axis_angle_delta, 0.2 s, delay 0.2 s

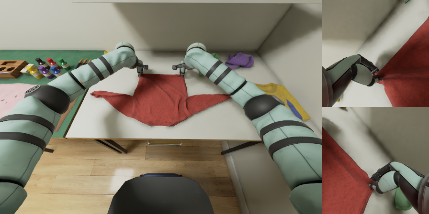R 710 -121 796, 0 0 -100, 100 1 0, 0, tips 13 34 103, 18 45 105, 3 43 104. L 716 119 796, 0 0 -100, -100 9 0, 0, tips 12 -33 104, 18 -46 105, 3 -46 104. Base. Head 0 41. Camera 221 0 1222, 53 0 -85, 0 -100 0

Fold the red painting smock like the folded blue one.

right position: 0.4 0.0 -0.1; rotation: -0.05 -0.88 0.47 0.1; gripper: 4.2; thumb: 0.0 -2.1 0.1; index: -0.1 2.1 0.0; middle: 0.1 2.4 0.1
left position: 0.5 0.0 0.0; gripper: 4.2; thumb: 0.1 2.1 0.1; index: 0.0 -2.0 0.0; middle: 0.0 -2.0 0.1
base: 0.0 0.0 0.0
head: -0.1 0.0
